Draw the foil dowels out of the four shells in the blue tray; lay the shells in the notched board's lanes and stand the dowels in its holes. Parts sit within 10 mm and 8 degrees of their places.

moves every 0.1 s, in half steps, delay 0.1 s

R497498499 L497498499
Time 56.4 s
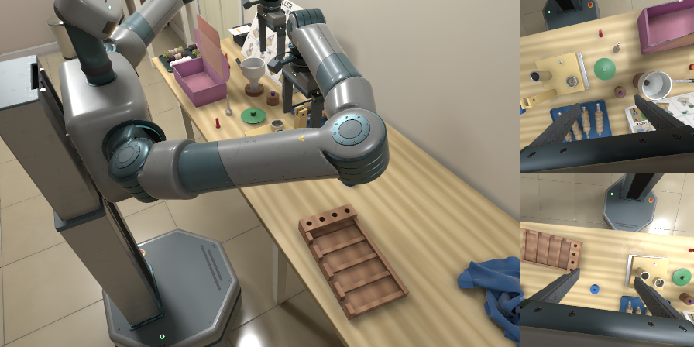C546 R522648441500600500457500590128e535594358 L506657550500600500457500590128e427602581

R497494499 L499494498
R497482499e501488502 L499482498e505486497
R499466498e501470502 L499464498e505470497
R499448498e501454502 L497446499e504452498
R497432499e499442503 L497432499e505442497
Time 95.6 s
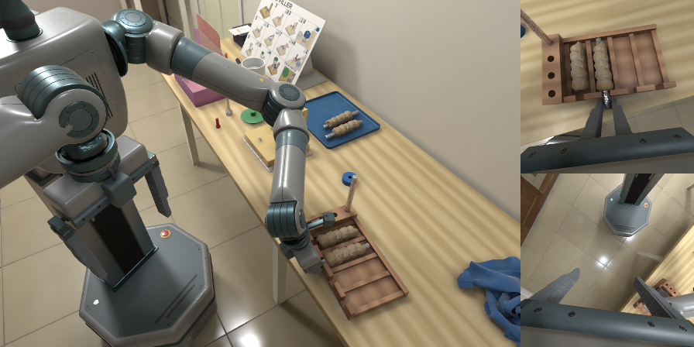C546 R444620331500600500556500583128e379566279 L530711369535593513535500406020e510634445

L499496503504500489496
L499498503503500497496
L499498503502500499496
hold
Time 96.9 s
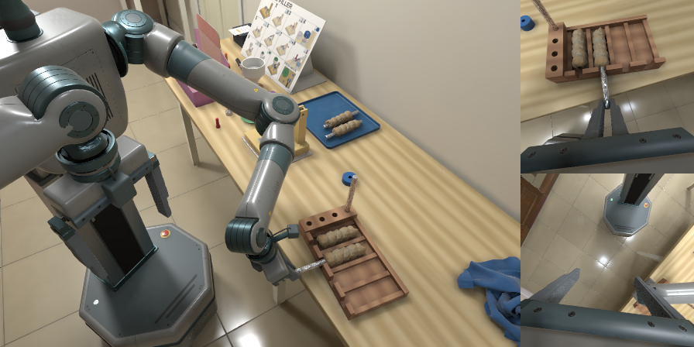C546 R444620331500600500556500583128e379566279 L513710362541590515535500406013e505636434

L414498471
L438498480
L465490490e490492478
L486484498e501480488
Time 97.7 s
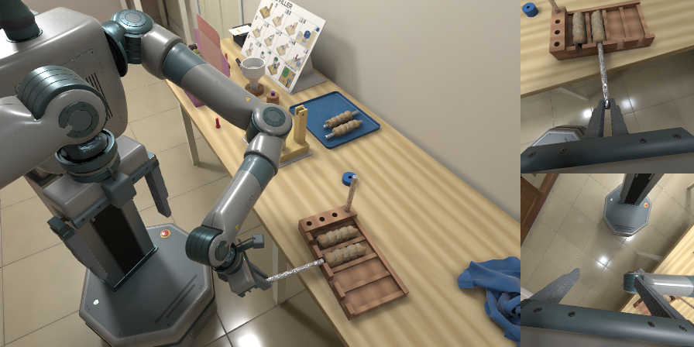C546 R444620331500600500556500583128e379566279 L498708357541590515535500406013e501635425

L518480509497500508500
L509458505494500516500
L504424500488498527500
L506398495484492538500
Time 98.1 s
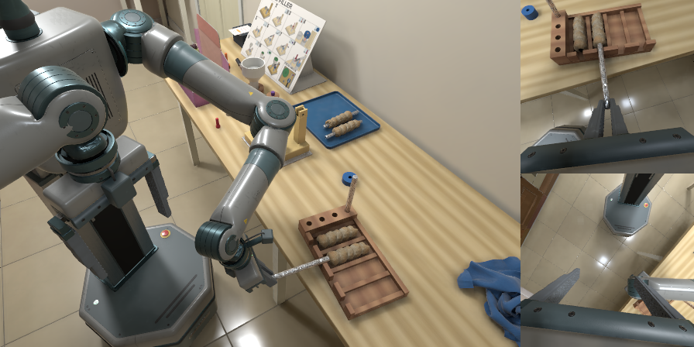C546 R444620331500600500556500583128e379566279 L501706358539591514535500406013e503632428

L517380485480478547500
L535378475476464548500
L555384472473446547500
L573394473470436545500
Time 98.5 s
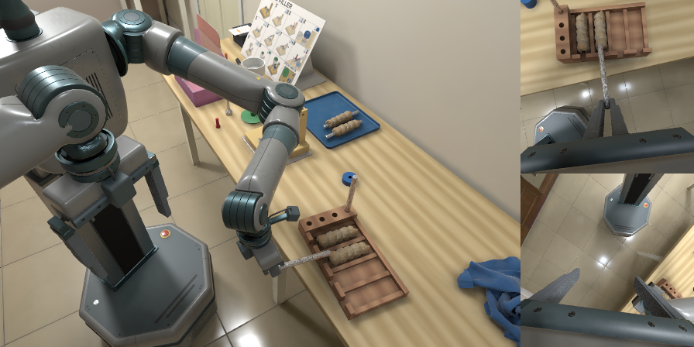C546 R444620331500600500556500583128e379566279 L503690356517598508543500410013e509626434

L588406486468428541500
L598414499464424536500
L605426518460424532500
L608432534456422529500
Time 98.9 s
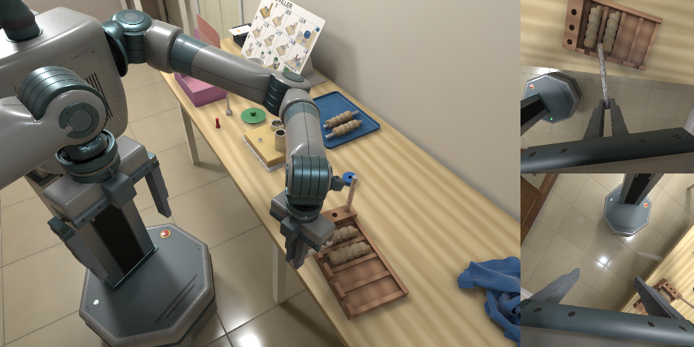C546 R444620331500600500556500583128e379566279 L516674352493599493573500431013e513622441

L606440553454424524500
L604444567452422520500
L597448581451424514500
L588452591450424510500
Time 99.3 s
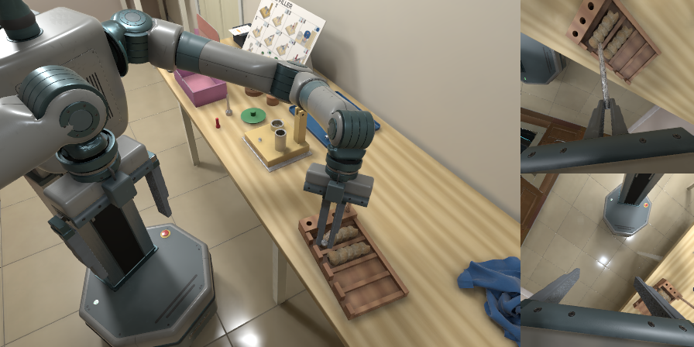C546 R444620331500600500556500583128e379566279 L532665359488593464595499467013e516625462

L576458603449424504500
L563462612449424499500
L548468619448422493500
L534474621450424488500
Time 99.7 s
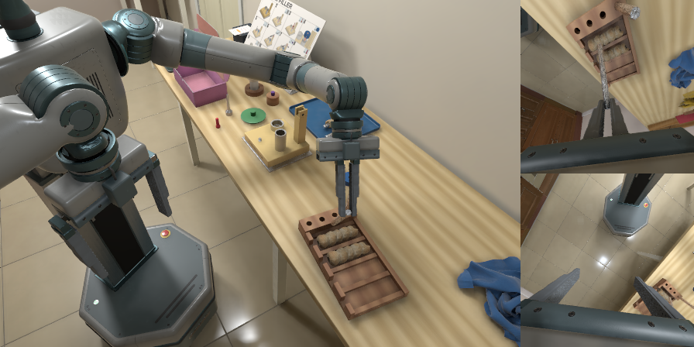C546 R445620332500600500556500583128e379566279 L546658374506579439600500509013e514633491

L516482620452424482500
L502490618455426479500e414556643
L491502610460432476500
L487512596468442478500
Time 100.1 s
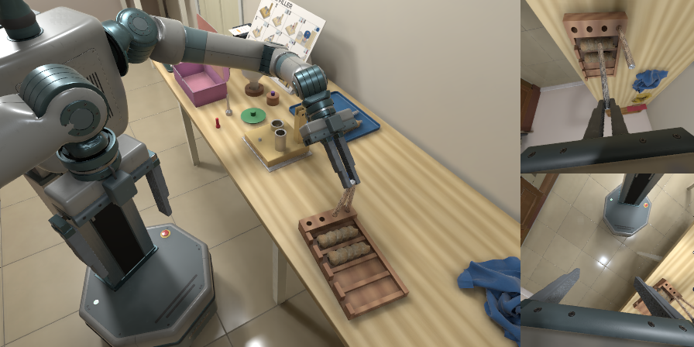C546 R445620332500600500556500583128e379566279 L550656393540560431587499550013e502639519

L491522570477460484500
L495526542
L498522521
hold
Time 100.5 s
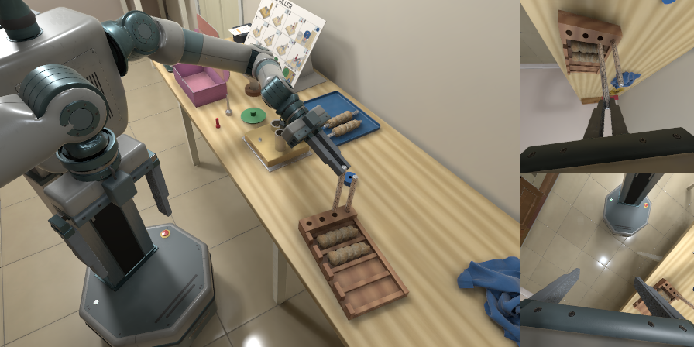C546 R444620332500600500556500583128e379566279 L549658406562545436572501570013e491648530

hold
hold
hold
hold
hold
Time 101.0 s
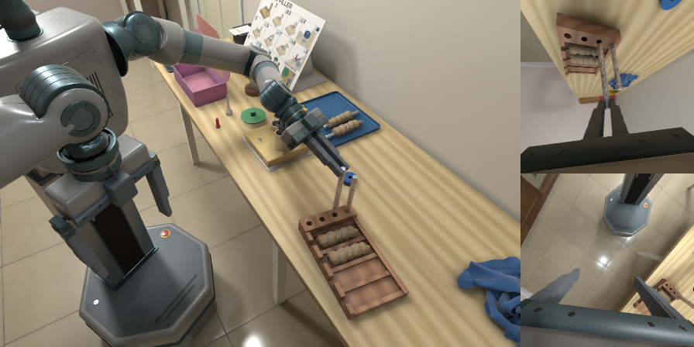C546 R445620332500600500556500583128e379566279 L549660407563544436571501571013e490649531

L497498499
hold
L497498499
L497498499
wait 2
L495504498501500497500
L492512497
L494514496
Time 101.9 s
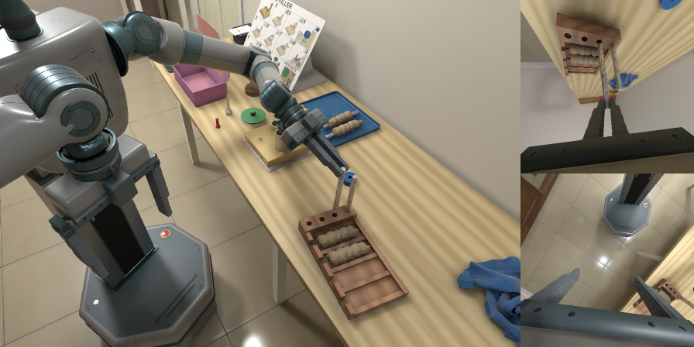C546 R445620332500600500556500583128e379566279 L549661406563544437571500571013e490650531

L497514495
L503510492
L505510491
L503514497
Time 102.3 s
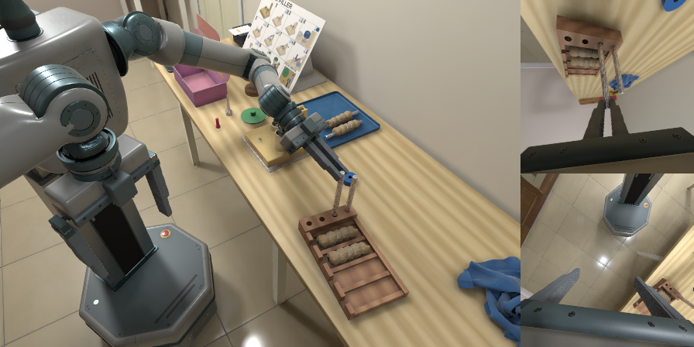C546 R445620332500600500556500583128e379566279 L549663405564544437571500571013e489652530

L500520500
L496528502
L495534503
L495532503
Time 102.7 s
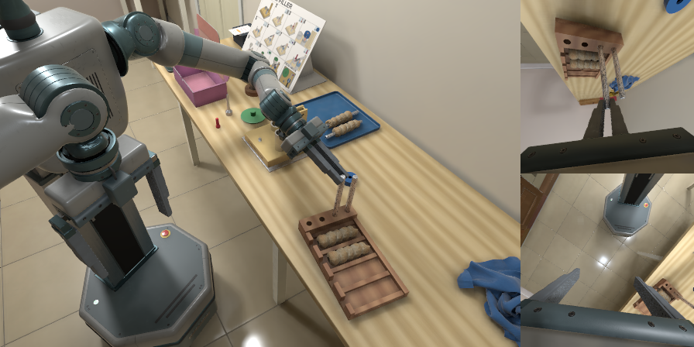C546 R445620332500600500556500583128e379566279 L549667405564544437571500571013e488653529

L496526502
L498516501
hold
hold
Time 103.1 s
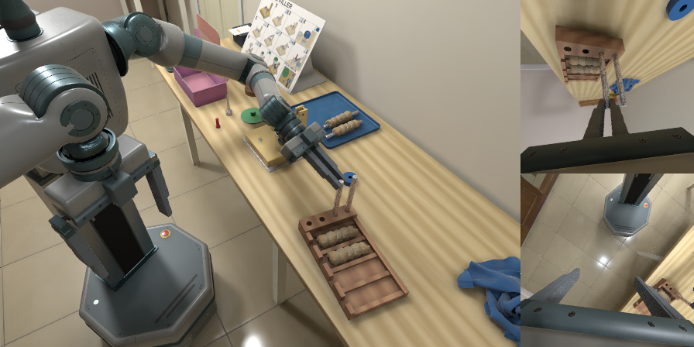C546 R445620332500600500556500583128e379566279 L549671405564544437571500571013e486656530

hold
L496498500500500500513
hold
hold
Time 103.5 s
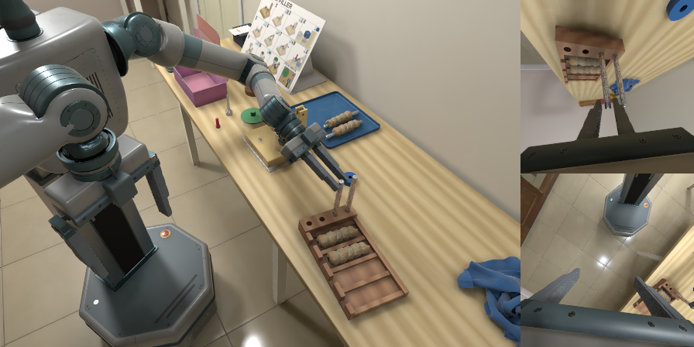C546 R445620332500600500556500583128e379566279 L549671405564544437571500571026e486656530

L498498501
L498494501
L495476504
L493454510
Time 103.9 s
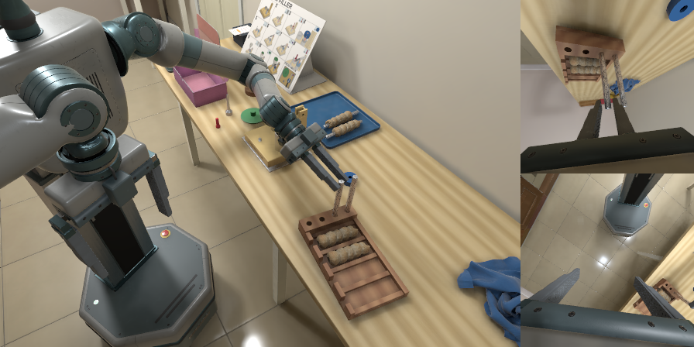C546 R445620332500600500556500583128e379566279 L549671405564544437571500571026e486656530

L500434538503496503500
L508430569508492507500
L523450608513482514500e512404560
L535478634518470520500e507402563
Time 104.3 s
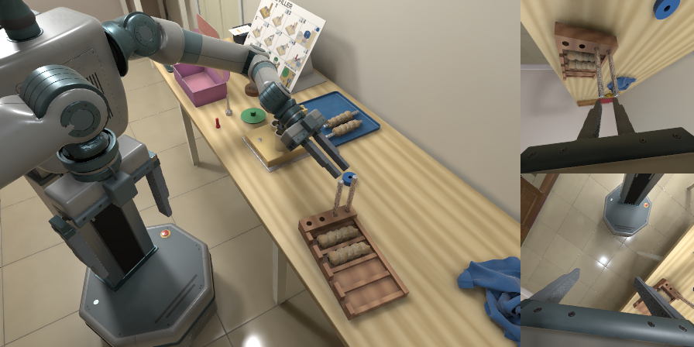C546 R445620332500600500556500583128e379566279 L549662412564547439569500573026e488650533

L545504651521460526500
L548518656521454530500
L551524659519450531500
L550526660518448534500
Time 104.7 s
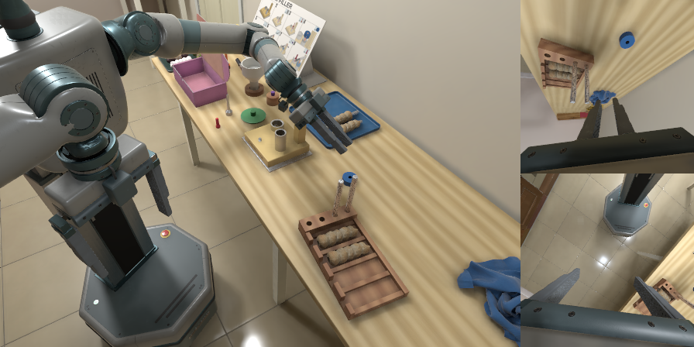C546 R445620332500600500556500583128e379566279 L556663435567561458553500585026e488634543

L550526660516448535500
L549526658514448535500
L548526656511450534500
L547526654510450535500
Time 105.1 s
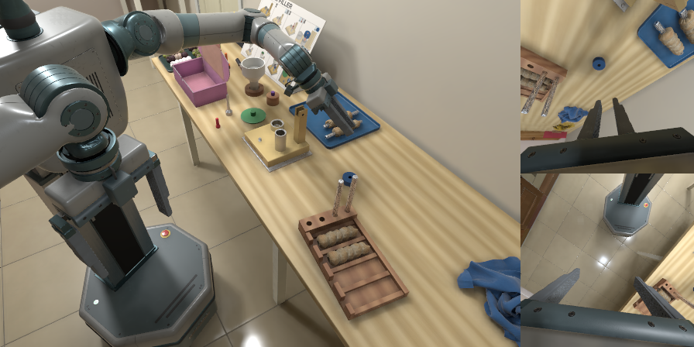C546 R445620332500600500556500583128e379566279 L564667459563576482527501596026e487625549

L547526654507450534500
L544526654503450536500
L544528652501450535500
L543530650499450536500
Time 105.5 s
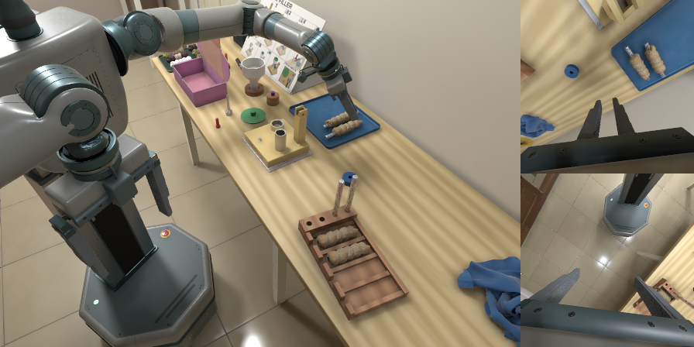C546 R445620332500600500556500583128e379566279 L572672484549587499501500600026e486619551

L543532645496452535500
L542534644494452534500
L543538641493452532500
L542544639490452531500
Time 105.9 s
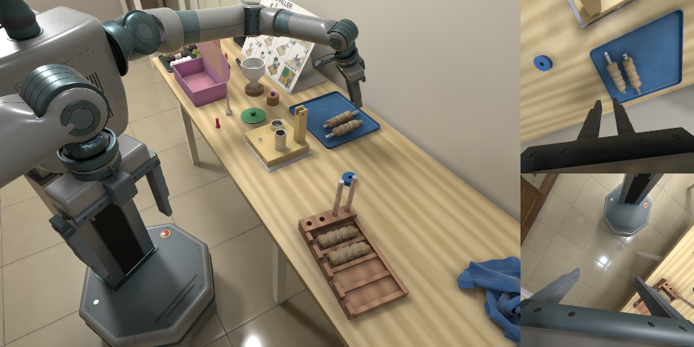C546 R445620332500600500556500583128e379566279 L579678507530595507474501597026e488620550

L541552635491456528500
L538562630491462524500
L533574615493472519500
L528580595496480511500
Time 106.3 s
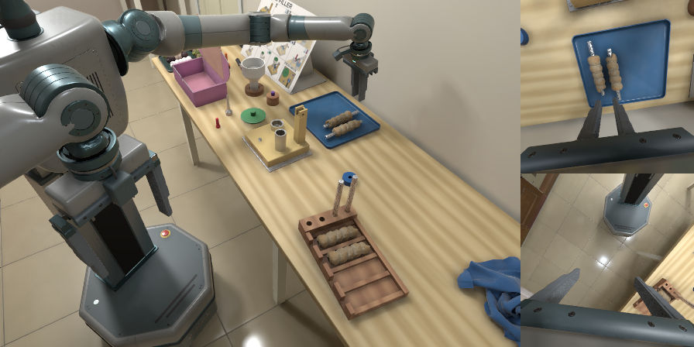C546 R445620332500600500556500583128e379566279 L586686528513599506453501588026e493624542

L519576564
L511564539503494501500
L504540518
hold
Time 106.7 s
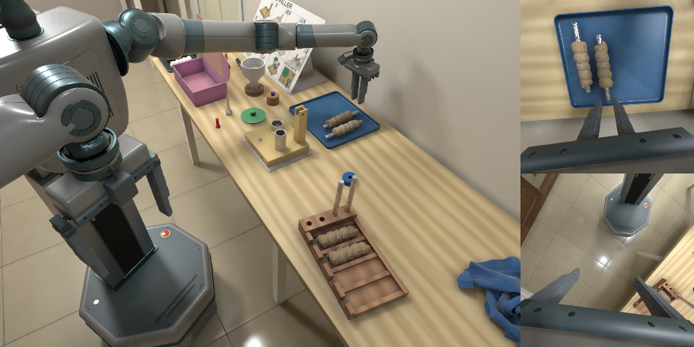C546 R445620332500600500556500583128e379566279 L590698538508600504447501585026e498628534

L499504503
hold
hold
hold
L499512498500502500500
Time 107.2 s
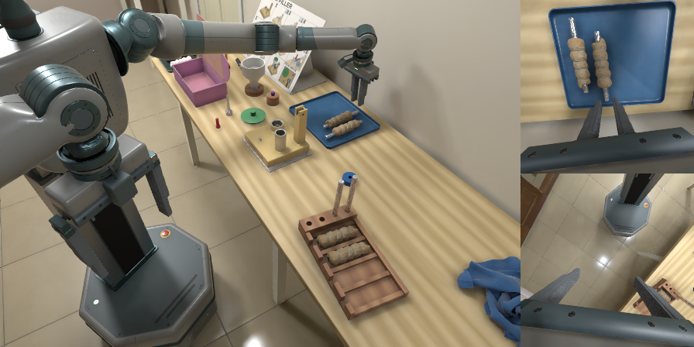C546 R445620332500600500556500583128e379566279 L590700539509599506446500584026e498629533

L502530499
L504554498
L504566500500504500500
L502562499
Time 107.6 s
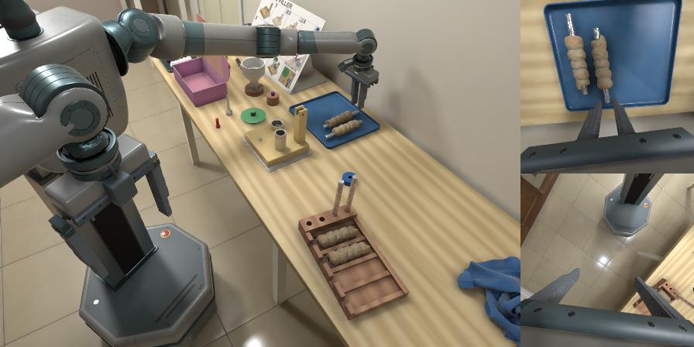C546 R445620332500600500556500583128e379566279 L591705539509599505447500585026e499630531

L500548500500502500500
L497528499
hold
hold
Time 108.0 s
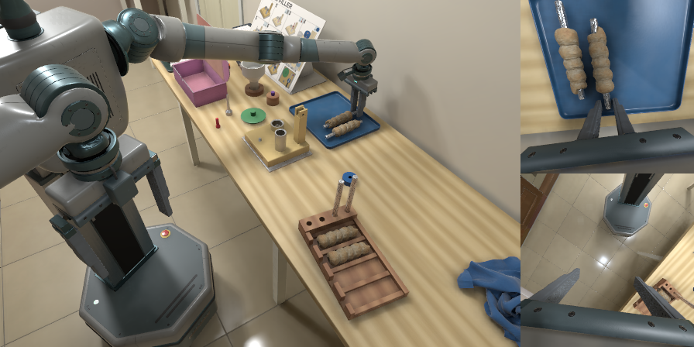C546 R445620332500600500556500583128e379566279 L591713539508600505448500586026e502633525

L496498500500500500496
hold
L496496500500500500496
hold
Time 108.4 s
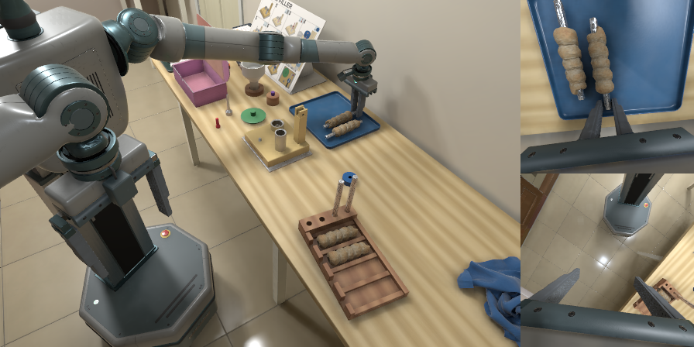C546 R445620332500600500556500583128e379566279 L591714539508600505448500586018e502633525

L497496499502500499496
hold
L497496499500500500496
hold
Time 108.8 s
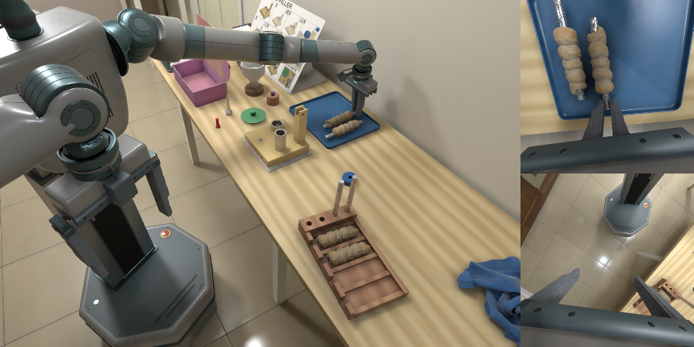C546 R445620332500600500556500583128e379566279 L591713539508600505448500586014e502633525

L496496500499500498496
L495496498
hold
hold
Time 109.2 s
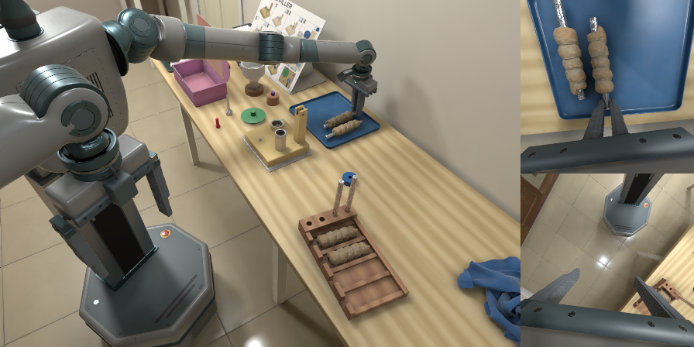C546 R445620332500600500556500583128e379566279 L591713539509599505448500586013e502634525

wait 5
L496494500
hold
hold
hold
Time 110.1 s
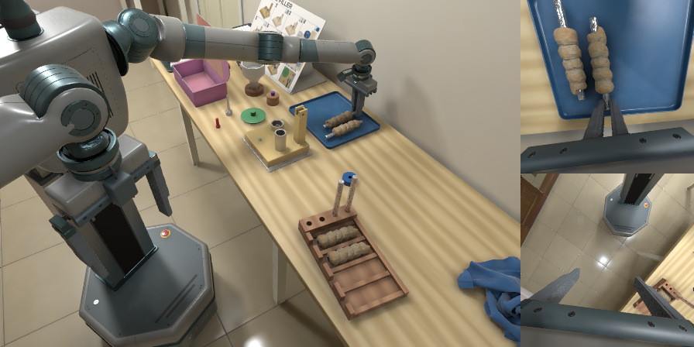C546 R445620332500600500556500583128e379566279 L591713539509599505448500586013e501634526

L496474500
L497448499
L497410497
L495380494498504501500
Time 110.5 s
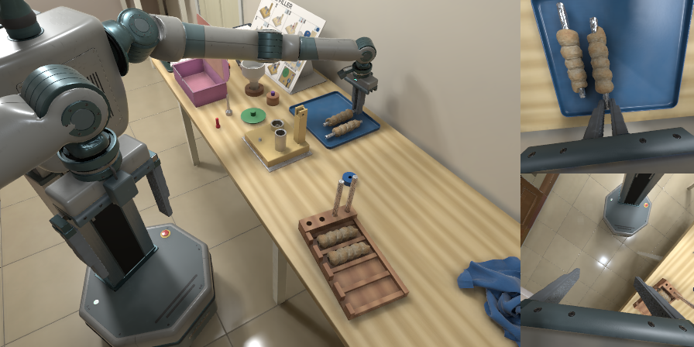C546 R445620332500600500556500583128e379566279 L591709539509599505448500586013e501633527

L492360488498510501500e496446535
L489350481498518501500
L485352467500528500500
L481356454500540500500
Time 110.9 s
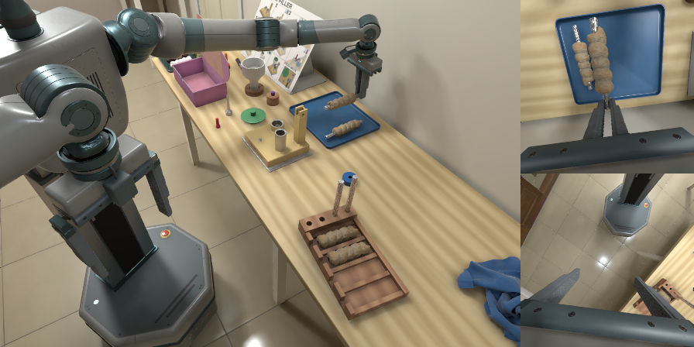C546 R445620332500600500556500583128e379566279 L591688537509599505453500588013e499626533

L474364435501550502500
L471374419499558503500
L465388401499564503500
L461404388498568501500
